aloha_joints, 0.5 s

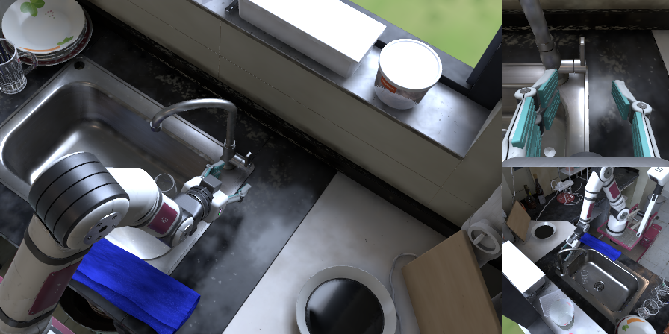R joints 22 25 9 138 -15 -36 1, 883 -84 250, 81 0 -59, -1 -100 0, 63. Torso joints 212. Camera 361 -397 1438, 43 22 -88, 57 -82 7
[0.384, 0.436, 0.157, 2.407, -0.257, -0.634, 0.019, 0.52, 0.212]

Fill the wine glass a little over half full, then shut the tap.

[0.328, 0.503, 0.155, 2.216, -0.215, -0.462, 0.018, 0.25, 0.212]
